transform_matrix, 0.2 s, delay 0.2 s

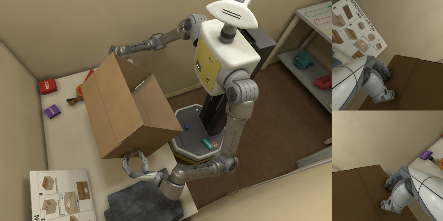R 634 -154 1039, -4 100 0, 99 3 -15, 37, tips 14 25 134, 25 78 136, 7 79 135, -11 80 132. L 606 289 1039, 8 -100 0, -99 -8 15, 39, tips 14 -24 134, 25 -79 135, 6 -79 135, -11 -80 132. Base. Camera 565 565 1886, -19 -46 -87, -94 34 2
right matrix: 0.152 0.988 -0.036 0.634 0.008 0.035 0.999 -0.154 0.988 -0.152 -0.002 1.039; gripper: 0.037; thumb: 0.014 0.025 0.134; index: 0.025 0.078 0.136; middle: 0.007 0.079 0.135; ring: -0.011 0.080 0.132
left matrix: 0.148 -0.985 0.083 0.606 0.012 -0.082 -0.997 0.289 0.989 0.149 0.000 1.039; gripper: 0.039; thumb: 0.014 -0.024 0.134; index: 0.025 -0.079 0.135; middle: 0.006 -0.079 0.135; ring: -0.011 -0.080 0.132
base: 0.000 0.000 0.000

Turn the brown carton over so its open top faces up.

right matrix: 0.426 0.905 -0.023 0.635 0.023 0.014 1.000 -0.147 0.904 -0.426 -0.015 1.017; gripper: 0.043; thumb: 0.013 0.020 0.135
left matrix: 0.424 -0.901 0.086 0.609 0.022 -0.085 -0.996 0.283 0.905 0.425 -0.016 1.018; gripper: 0.042; thumb: 0.013 -0.021 0.135; index: 0.025 -0.079 0.136; middle: 0.006 -0.078 0.136; ring: -0.011 -0.079 0.132
